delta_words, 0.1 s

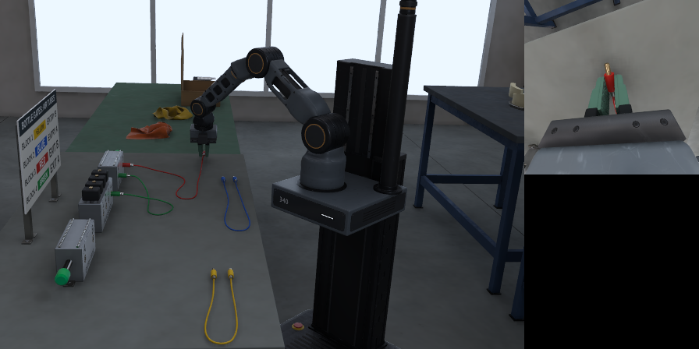R -190 666 2232, 1 98 20, 100 -1 0, 13. Base. Camera 699, 1 32 95, 100 -4 0

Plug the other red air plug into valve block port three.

R left 4 up 37 near 16 ccw 6 close 13 B500500500
